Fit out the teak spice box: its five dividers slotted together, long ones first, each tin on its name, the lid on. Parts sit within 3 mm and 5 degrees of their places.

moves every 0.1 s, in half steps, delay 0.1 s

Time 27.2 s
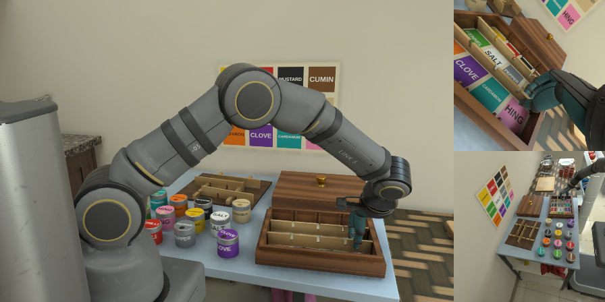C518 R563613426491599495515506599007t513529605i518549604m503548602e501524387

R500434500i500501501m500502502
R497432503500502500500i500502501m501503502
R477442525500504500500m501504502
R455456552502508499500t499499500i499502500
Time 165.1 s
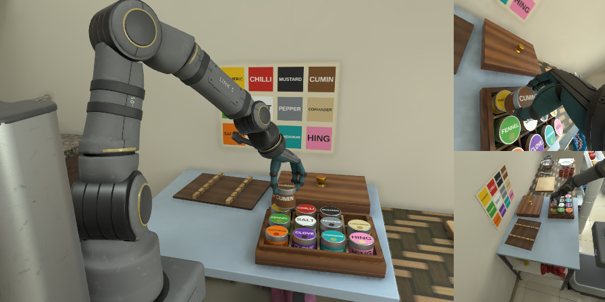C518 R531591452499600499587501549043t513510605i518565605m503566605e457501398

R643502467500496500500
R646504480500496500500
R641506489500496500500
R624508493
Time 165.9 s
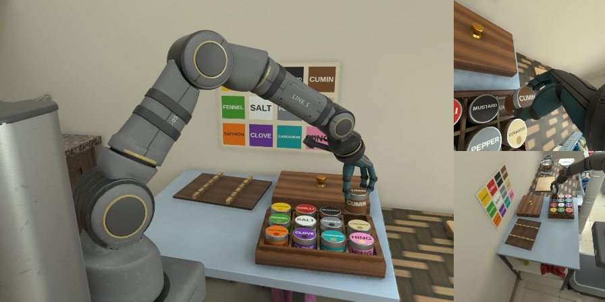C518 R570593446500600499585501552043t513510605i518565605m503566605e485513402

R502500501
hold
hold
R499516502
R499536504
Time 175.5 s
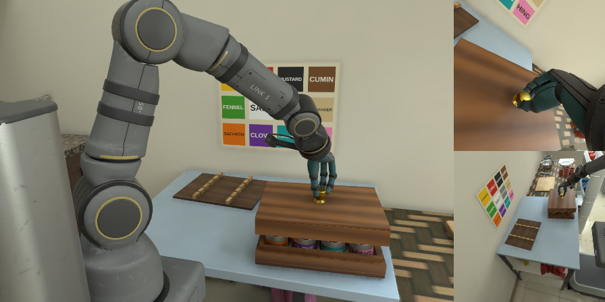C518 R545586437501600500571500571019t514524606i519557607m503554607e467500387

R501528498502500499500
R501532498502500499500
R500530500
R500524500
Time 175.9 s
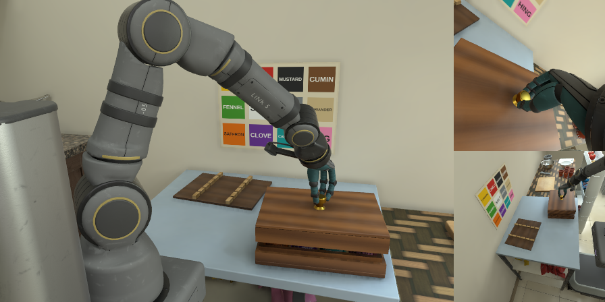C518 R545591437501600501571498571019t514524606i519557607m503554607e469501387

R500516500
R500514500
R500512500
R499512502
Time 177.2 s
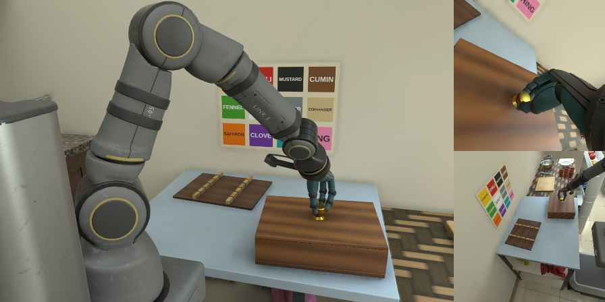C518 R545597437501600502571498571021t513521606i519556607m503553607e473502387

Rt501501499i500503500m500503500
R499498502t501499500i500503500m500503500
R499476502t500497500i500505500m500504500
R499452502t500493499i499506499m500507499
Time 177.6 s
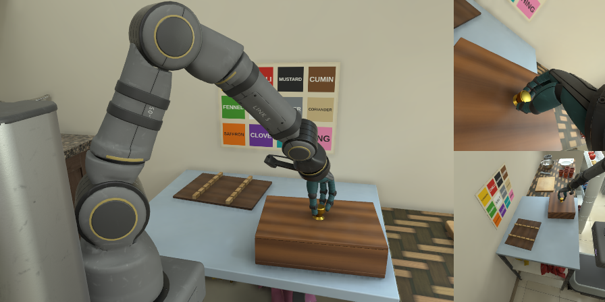C518 R545597436501600502571498571025t514520606i519560607m503557607e473502387

R500442500t499490498i499508498m500511498
R502442501t499487498i499510498m500514498
R502442501t500487499i500512499m500514499
R502434501t500491500i500508500m500509500
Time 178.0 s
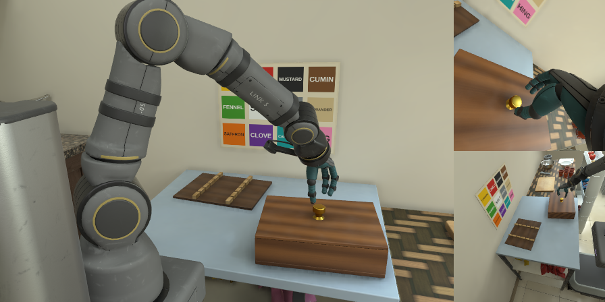C518 R545588436501600502571498571047t513510604i518570605m503570605e469501387

R500424500
R500418500
R500426500
R502440501
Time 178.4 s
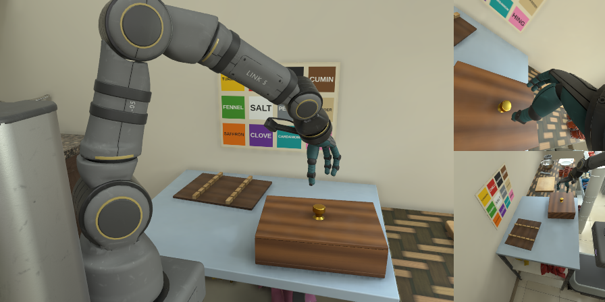C518 R545576436501600502571498571060t513503605i518576606m503576605e464499385

R502464501
hold
hold
hold
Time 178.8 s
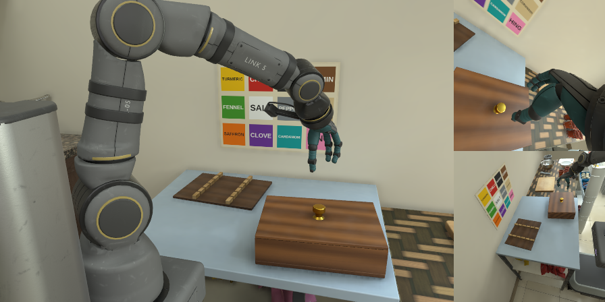C518 R545570436501600502571498571061t513503605i518576606m503576605e461499384

hold
hold
hold
hold
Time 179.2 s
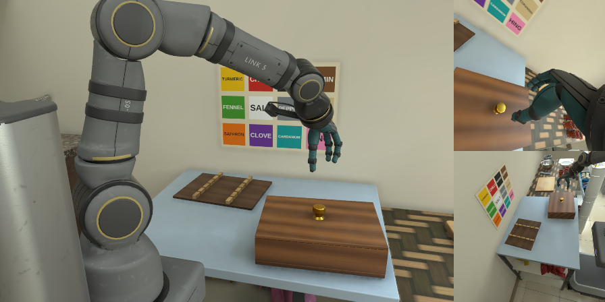C518 R545570436501600502571498571061t513503605i518576606m503576605e461499384

hold
hold
R499498502
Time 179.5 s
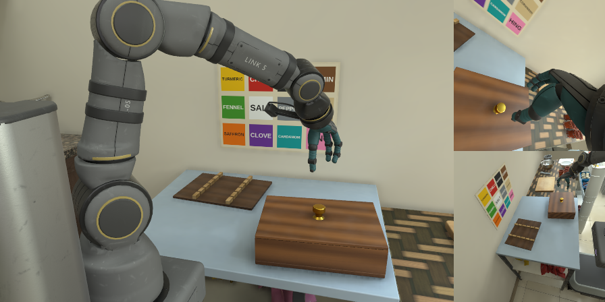C518 R545570436501600502571498571061t513503605i518576606m503576605e461499384

done
